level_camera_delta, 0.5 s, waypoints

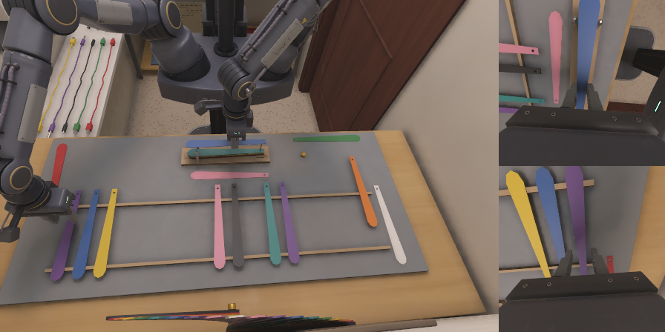R -408 678 245, 0 100 0, -100 0 -8, 35. L 3 640 476, 0 100 0, -9 0 100, 19. Base. Camera 1552, 6 85 52, 100 -7 0

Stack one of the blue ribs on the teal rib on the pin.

R501505500 L500503499500501500494 B500500500
